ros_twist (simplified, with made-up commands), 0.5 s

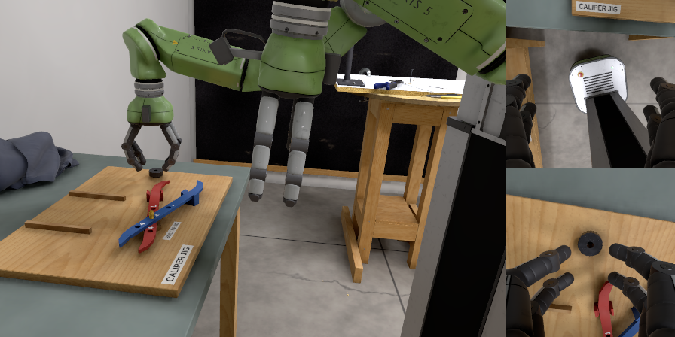R 497 -310 56, -1 0 -100, -100 8 1, 41, tips 18 -29 146, 18 28 147, -18 28 146, -18 -29 147. L 303 80 195, 6 -10 -99, -23 -97 9, 126, tips 18 74 147, 18 -74 147, -18 -74 147, -18 74 147. Base. Camera 396 509 349, -14 -93 -35, -99 13 4

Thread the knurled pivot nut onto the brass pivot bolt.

right_twist: {linear: {x: -0.001, y: 0.000, z: -0.047}, angular: {x: -0.01, y: 0.00, z: 0.00}}
right_gripper: {position: 0.041}
right_thumb: {thumb_x: 0.000, thumb_y: 0.000, thumb_z: 0.000}
right_index: {index_x: 0.000, index_y: 0.000, index_z: 0.000}
right_middle: {middle_x: 0.000, middle_y: 0.000, middle_z: 0.000}
right_ring: {ring_x: 0.000, ring_y: 0.000, ring_z: 0.000}
left_twist: {linear: {x: 0.000, y: 0.000, z: 0.000}, angular: {x: 0.00, y: 0.00, z: 0.00}}
left_gripper: {position: 0.126}
left_thumb: {thumb_x: 0.000, thumb_y: 0.000, thumb_z: 0.000}
left_index: {index_x: 0.000, index_y: 0.000, index_z: 0.000}
left_middle: {middle_x: 0.000, middle_y: 0.000, middle_z: 0.000}
left_ring: {ring_x: 0.000, ring_y: 0.000, ring_z: 0.000}
cmd_vel: {linear: {x: 0.000, y: 0.000}, angular: {z: 0.000}}
